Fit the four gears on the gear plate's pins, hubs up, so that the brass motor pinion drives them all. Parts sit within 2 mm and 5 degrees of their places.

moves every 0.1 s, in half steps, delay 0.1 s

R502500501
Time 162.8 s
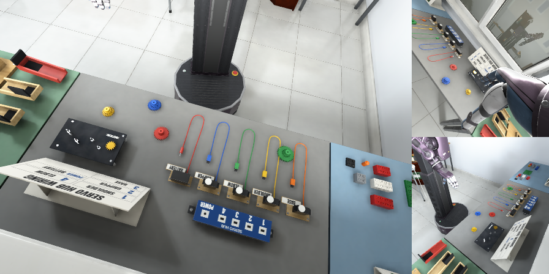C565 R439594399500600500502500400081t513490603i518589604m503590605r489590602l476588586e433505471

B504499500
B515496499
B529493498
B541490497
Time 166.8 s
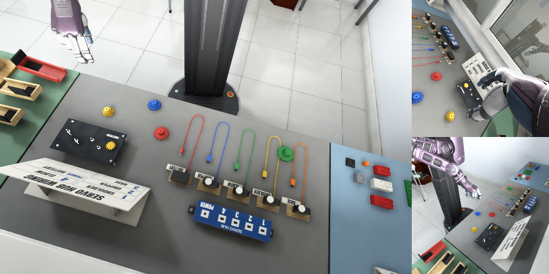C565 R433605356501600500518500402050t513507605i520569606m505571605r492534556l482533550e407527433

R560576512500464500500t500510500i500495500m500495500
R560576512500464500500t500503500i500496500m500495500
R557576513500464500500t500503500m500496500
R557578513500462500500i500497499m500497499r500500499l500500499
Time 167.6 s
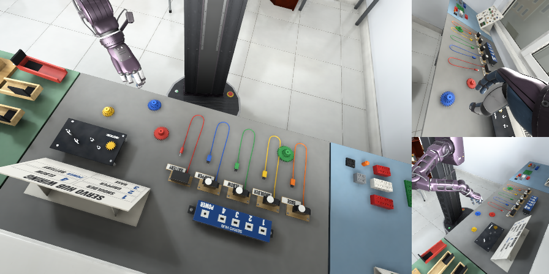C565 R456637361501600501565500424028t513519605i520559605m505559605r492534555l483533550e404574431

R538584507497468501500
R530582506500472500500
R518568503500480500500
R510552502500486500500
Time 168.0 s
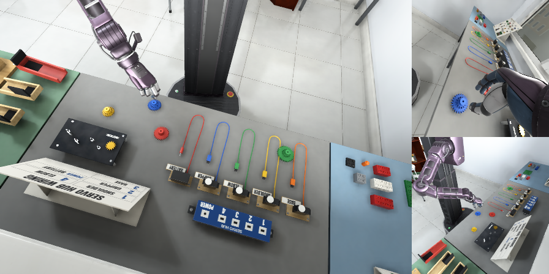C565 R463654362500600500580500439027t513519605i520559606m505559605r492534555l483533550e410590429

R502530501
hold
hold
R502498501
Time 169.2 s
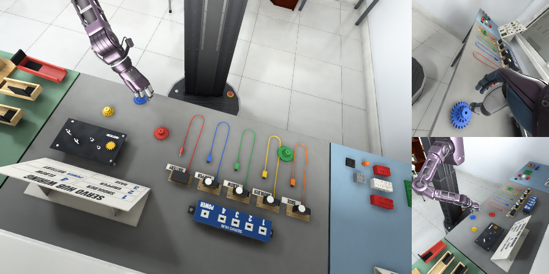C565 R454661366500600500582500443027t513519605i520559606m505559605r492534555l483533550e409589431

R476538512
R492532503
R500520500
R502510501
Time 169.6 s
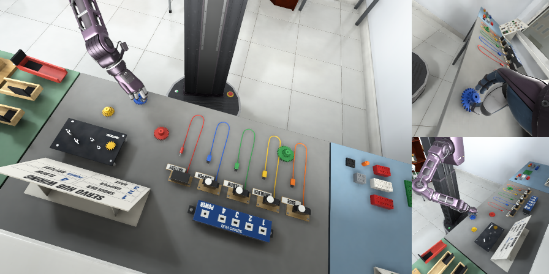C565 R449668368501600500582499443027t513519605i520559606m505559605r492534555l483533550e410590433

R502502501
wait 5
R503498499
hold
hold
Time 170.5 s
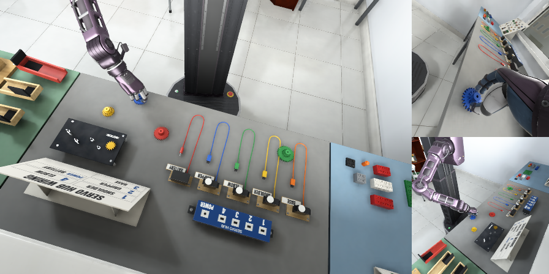C565 R449668368501600500582500443027t513519605i520559606m505559605r492534555l483533550e410591433

Rt500501500i500498500m500499500
Rt500511500i500489500m500489500
Rt500505499i500497499m500498499l500500499
Rt500505500i500495500m500495500l499500500
Rt500505500i500496500m500495500
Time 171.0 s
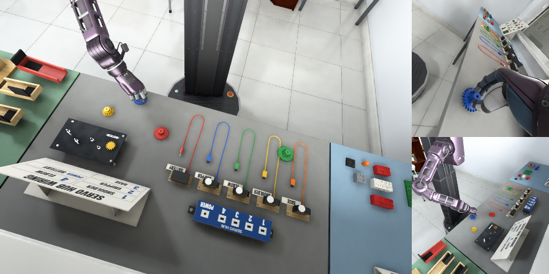C565 R449668368500600500582500443015t513525604i520553605m505554605r492534555l482533550e410591433

Rt500503500i500496500m500496500
Rt500501500l501500500
Rt500505498i500498499l501500499
Rr500500498l501500498
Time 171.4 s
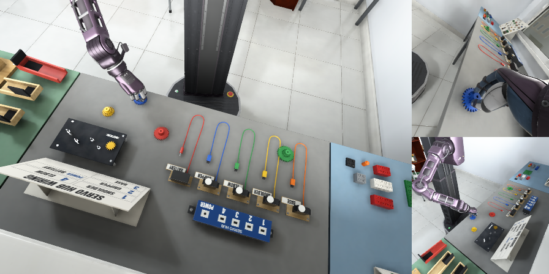C565 R449668368500600500582500443012t513526605i520550606m505551605r492534555l482533550e410591433

Rt500507498i500497499m500497499
Rt501505499r500500498l500500498
R502496501
Rr500500498l500501498
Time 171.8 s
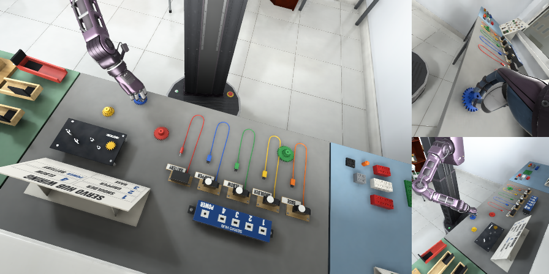C565 R449668368500600500582500443011t513527604i521550605m505551605r492534553l482533548e410591433

R503492499
R503488499
R501478498
R502470501
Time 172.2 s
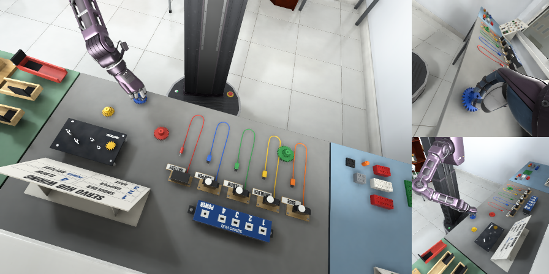C565 R449667368500600500582500443011t513527605i521550605m505551605r492534551l482534546e409590433

R502472501
hold
hold
hold
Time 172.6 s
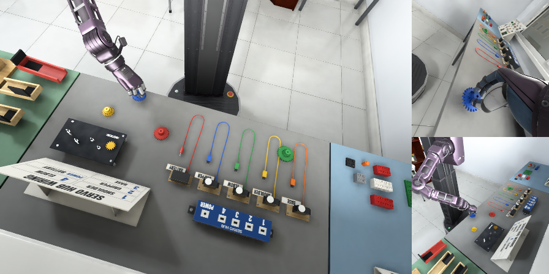C565 R449662368500600500582500443011t513527605i521550605m505551605r492534551l482534546e408586433

R503488499500508500500
R501474498500518500500
R498464495500524500500
R498458490500528500500
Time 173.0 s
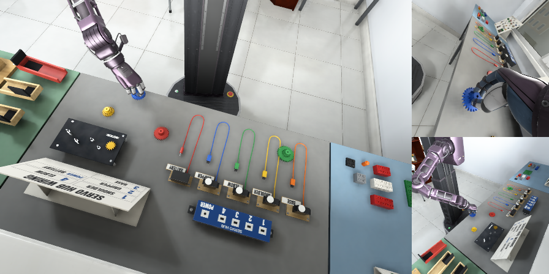C565 R449659368500600500577500436011t513527605i521550605m505551605r492534551l482534546e407584433

R494450478500530500500
R490448468500532500500
R485454457500534500500
R482464449500536500500
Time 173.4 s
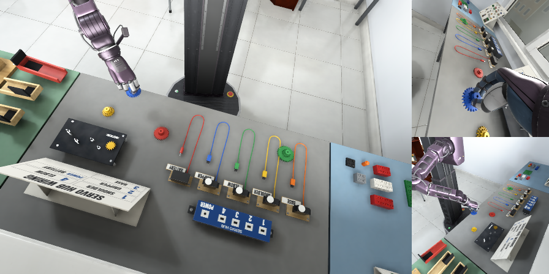C565 R447649363500600500561500421011t513527605i521550605m505551605r492534551l482534546e404576433

R477472445500536500500
R476478442500538500500
R477486441500538500500
R476492438500538500500
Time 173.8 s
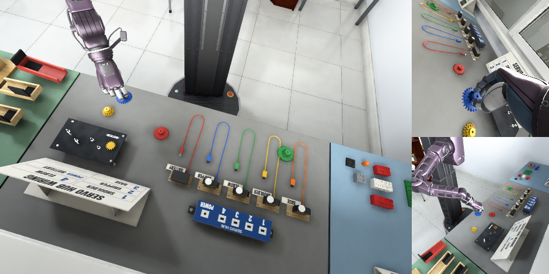C565 R442644351501600500538500408011t513527605i521550605m505551605r492534551l482534546e406580431

R476494438499538502500
R476496438499538502500
R476498438499538502500
R476502438499536502500
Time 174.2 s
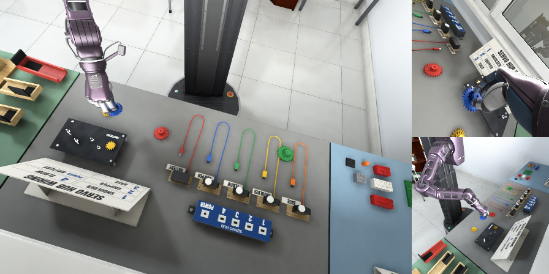C565 R436643338501600500512500401011t513527605i521550605m505551605r492534551l482534546e411591425

R476502438499534502500
R476504438500534500500
R477506441500532500500
R477510441499530502500
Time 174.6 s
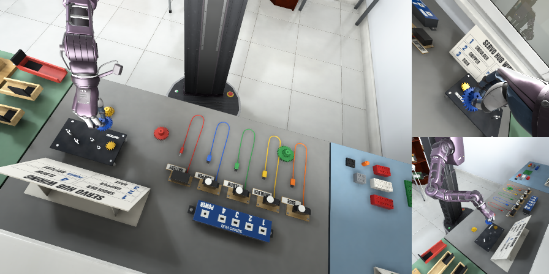C565 R431643325501600500487501401011t513527605i521550605m505551605r492534551l482534546e418599416

R478514443499528502500
R480520450499524502500
R487528469499516502500
R495534485499510502500
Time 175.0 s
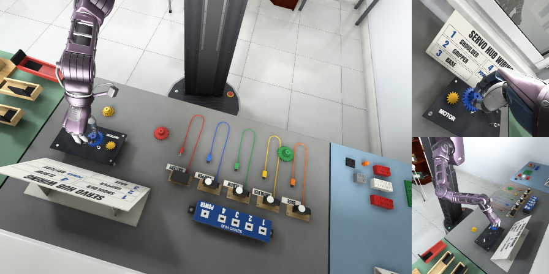C565 R426647314501600500469501405011t513527605i521550605m505551605r492534551l482534546e426602405

R499530497
R502522501
hold
R501504503499500502500
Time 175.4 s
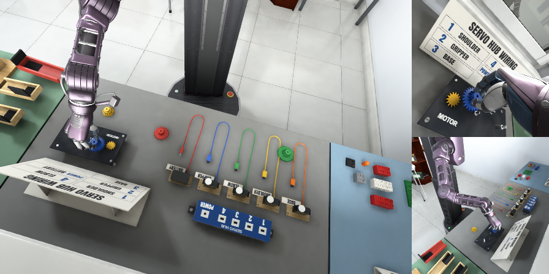C565 R426653313501600500466501406011t513527605i521550605m505551605r492534551l482534546e429604402

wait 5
R504498502
hold
hold
R501498503
hold
hold
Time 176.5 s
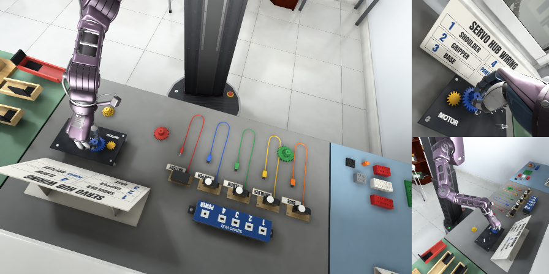C565 R426653313500600500466500406011t513527605i521550605m505551605r492534551l482534546e429605403

R500500500
R500502500500498500500
R501502498
R498502499
R500504500
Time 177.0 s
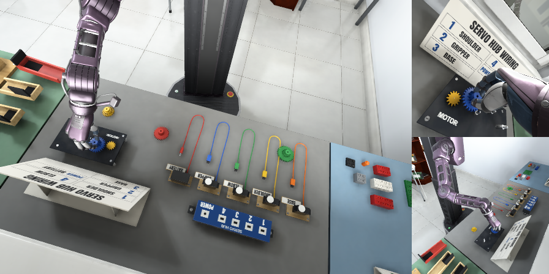C565 R425653313500600500467500406011t513527605i521550605m505551605r492534551l482534546e429605402

R502506501
R502506501
R502508501
R502508501
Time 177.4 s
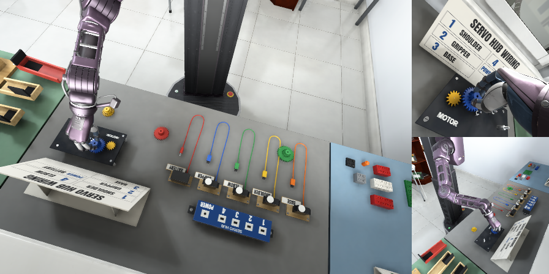C565 R425655313500600500467500406011t513527605i521550605m505551605r492534551l482534546e430605402

R502510501
R502510501
R502510501
R502508501
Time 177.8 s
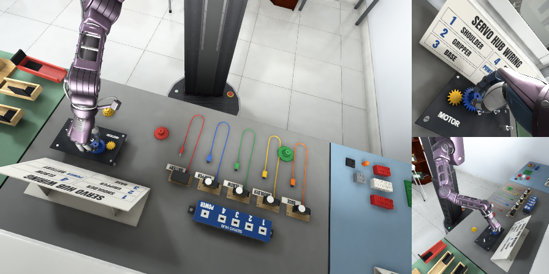C565 R425657313500600500467500406011t513527605i521550605m505551605r492534551l482534546e430606402

R502504501
hold
R501500503
hold
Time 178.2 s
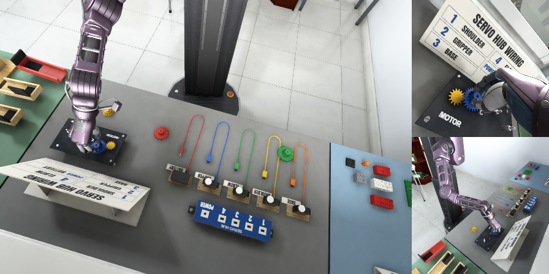C565 R425658313500600500467500406011t513527605i521550605m505551605r492534551l482534546e431606402

hold
Rt501503500i499498500m500499500
R502498501t500499500i499500500m500499500
Rt500498500i500502500m500502500
Rt500496500i500504500m500504500
Rt500492500i500509500m500509500r500500501l500500501
Rt500494500i500509500m500508500r500500502l500499502
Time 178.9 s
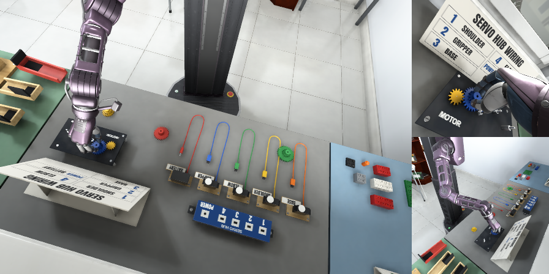C565 R425658313500600500467500406015t513525605i520552606m505552605r492534551l482534546e431606402

Ri500505500m500505500
Rm500501500r500500502l500499502
Rr500500502
R501482503l500500501
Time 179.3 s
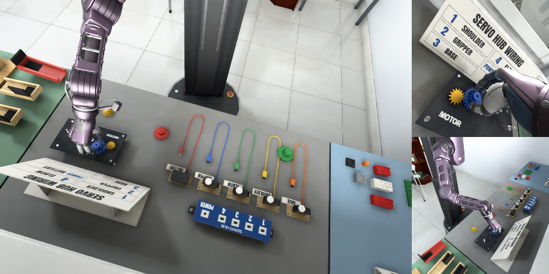C565 R425658313500600500467500406028t513519605i520560606m505560606r492534554l482533548e431606402

R502460505l501500501
R499444528500504500500r500500501
R497442559500508500500
R495454589500510500500
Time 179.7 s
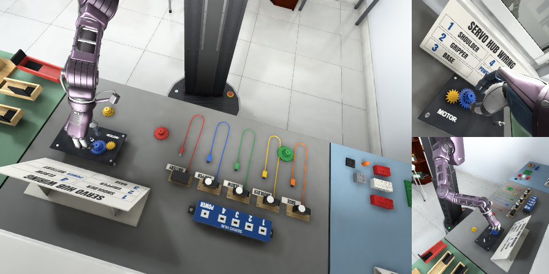C565 R425650316500600500465500406028t513519605i520560606m505559606r492534555l482533550e428604404

R495474604500510500500
R495494611502512501500
R495508611503512499500e458470595
R496530602503512499500e473476586
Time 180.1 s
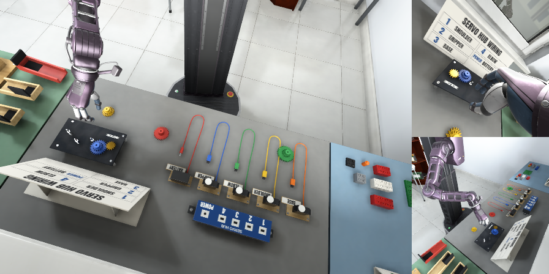C565 R423646337500600499458499409028t513519605i520560606m505559606r492534555l483533550e418601422

R496554587500512500500e491494572
R498566558500510500500
R501564529502506501500
R502542510502504501500
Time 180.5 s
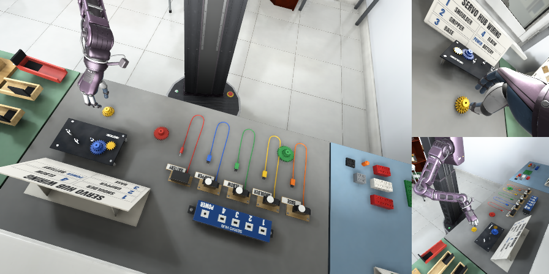C565 R422656352500600499451500413028t513519605i520560606m505559606r492534555l483533550e415600437

R502518501
hold
hold
R501518498
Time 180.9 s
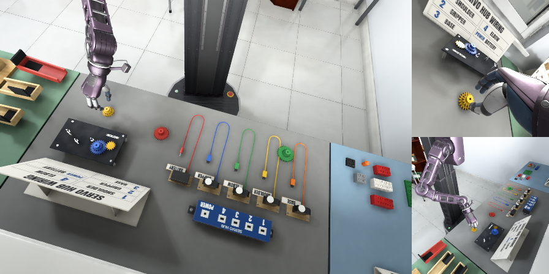C565 R422660353500600500450500413028t513519605i520560606m505559606r492534555l483533550e417603438

R497536497
R497542497
R499532497
R502518501
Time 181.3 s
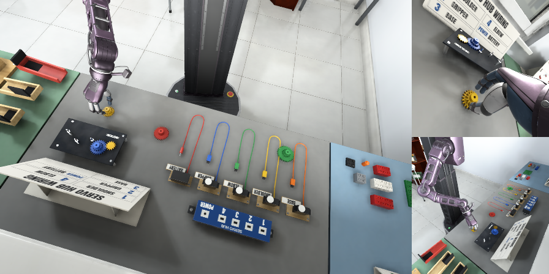C565 R422667352500600500450500413028t513519605i520560606m505559606r492534555l483533550e420605437

hold
hold
hold
Rt500507500i500493500m500493500
Rt500503499i499497499m500498499
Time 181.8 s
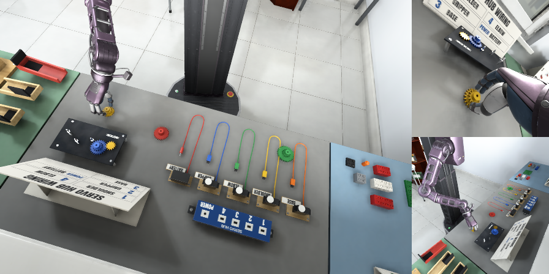C565 R422669352500600500450500413028t513519605i520560606m505559606r492534555l483533550e421607437

Rt500506499i499496499m500497499r500500498l500500499
Rt500504500i500494500m500494500r499500500l500500501
Rt499503500i500496500m500496500r500500501
Rt499503500i500496500m500496500r500500501l500500501
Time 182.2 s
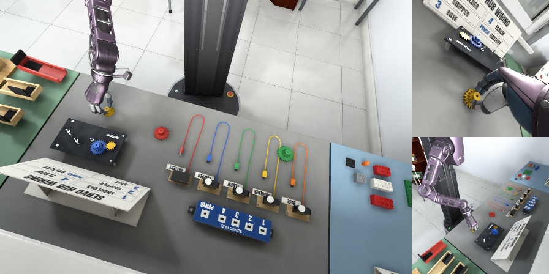C565 R422669352500600500450500413015t513525604i520553605m505553605r491534555l482533550e421607437

Rt499500500i500498500m500498500
Rt501504499i500497499m500498499r500500499l500500499
Rr500500498l500500498
Rt501505499m500498499r500500497
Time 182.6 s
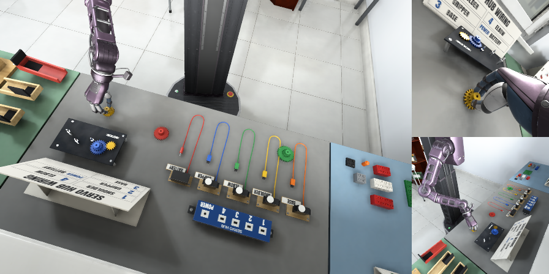C565 R422669352500600500450500413012t512526604i520551605m505551605r492534555l482533550e421607437

Rl501500498
R503498499i499498500r500500498
R503494499r500501498l500501498
R502490501
R500484500
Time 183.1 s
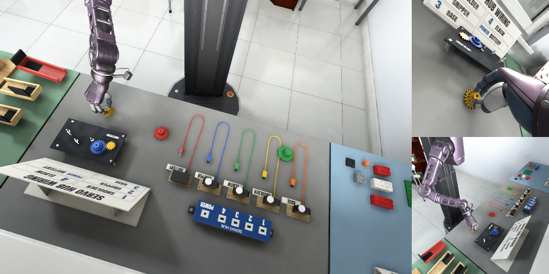C565 R422668352500600500450500413012t513526604i520551606m505551605r492534552l482533547e421607437

R500476500
R502468501
R502476501
hold
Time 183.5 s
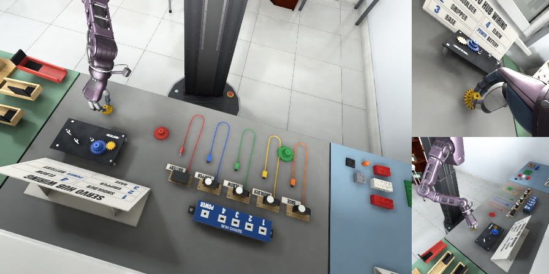C565 R422664352500600500450500413012t513526604i520551606m505551605r492535551l482534546e419604438

hold
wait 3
R501500498
hold
hold
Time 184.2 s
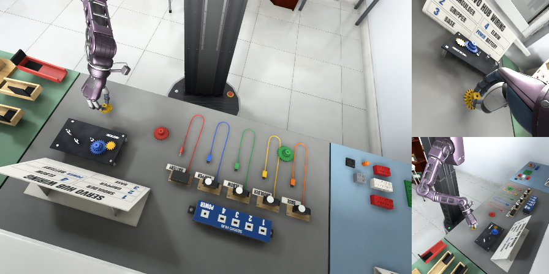C565 R422662352500600500450500413012t513526604i520551606m505551605r492535551l482534546e418604438

hold
R503478499500496500500
R502454494500494500500
R500430480500492500500
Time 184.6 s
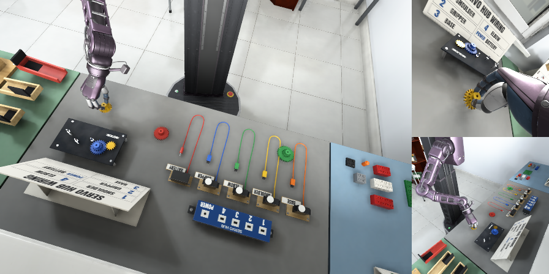C565 R422660352500600500451500413012t513526604i520551606m505551605r492535551l482534546e418603437

R498418464500492500500
R498428438500490500500
R496448416500490500500
R494474400500490500500
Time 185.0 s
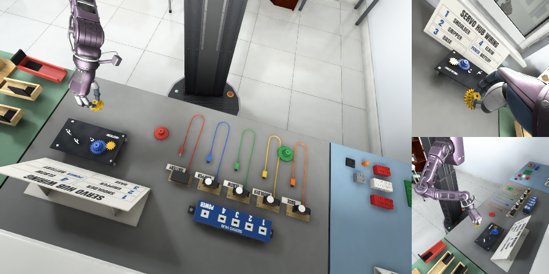C565 R421645343500600500457500410012t513526604i520551606m505551605r492535551l482534546e413597432

R493494397500490500500
R494516404500490500500
R496532420500492500500
R500540452
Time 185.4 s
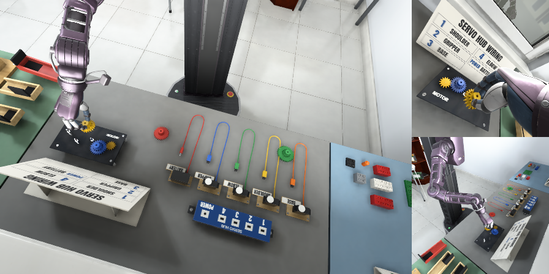C565 R419646323500600501463501407012t513526604i520551606m505551605r492535551l482534546e419600413

R502540484497498501500
R502526501
R500510504
hold
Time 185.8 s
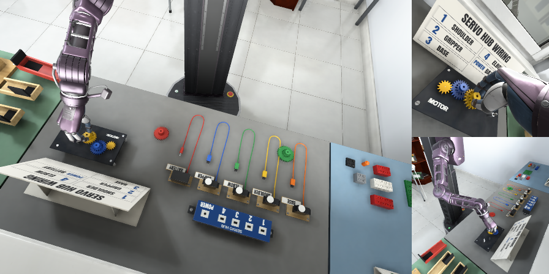C565 R419652318500600500465500406012t513526604i520551606m505551605r492535551l482534546e424603408

hold
hold
R502500501500502500500
R504500502500504500500
R504502502
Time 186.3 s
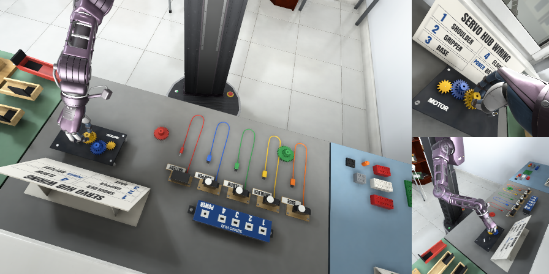C565 R419652318500600500464500407012t513526604i520551606m505551605r492535551l482534546e424603408

R502504501
R502506501
R502508501
R502510501
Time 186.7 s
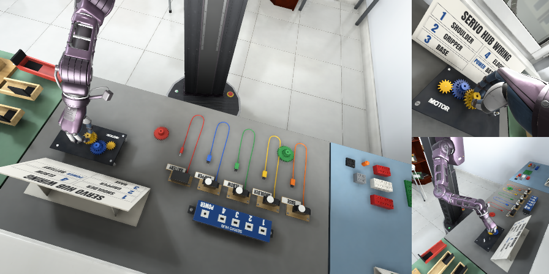C565 R419653318500600500463500407012t513526604i520551606m505551605r492535551l482534546e425604408

R502510501
R502510501
R502510501
R502508501
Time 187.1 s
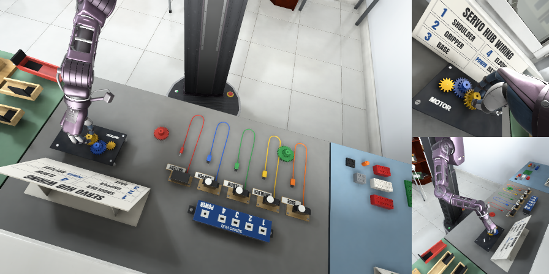C565 R419656318500600500463500407012t513526604i520551606m505551605r492535551l482534546e426604407

R502504501t502504499i500497499
R502502501
hold
hold
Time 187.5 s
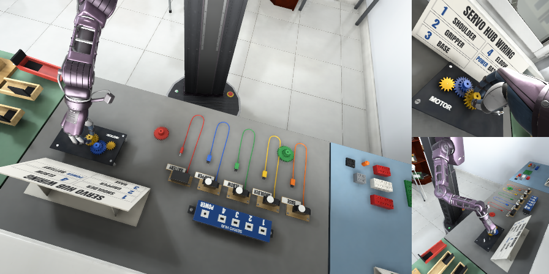C565 R419657318500600500463500407012t513526604i520550605m505551605r492535551l482534546e426605407

Rt501502500i500499500m500499500
R502500501t499500500i499500500m500501500
Rt500498500i500502500m500502500
Rt500496500i500505500m500505500
Rt500493500i500509500m500508500r500500501l500500501
Rt500495500m500508500r500500502l500499502
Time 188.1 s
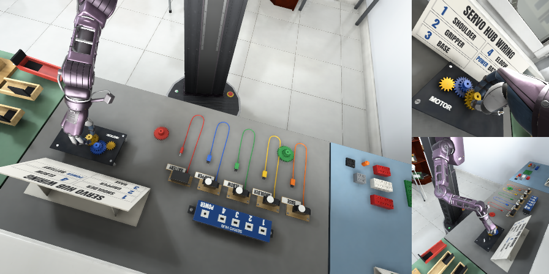C565 R419657318500600500463500407018t513523605i520554605m505554605r492535551l482534546e426605407

Ri500504500m500505500
Rm500501500r500500502l501499502
R502494501r500500502
R502480501l500500501
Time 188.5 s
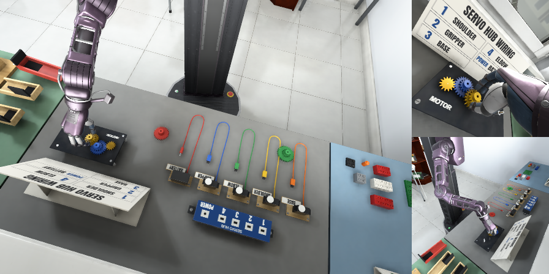C565 R419657318500600500463500407027t513520604i520560605m505560605r492534554l482533549e426605407

R502464501l500500501
R503444503r500499501
R503432508
R506438518
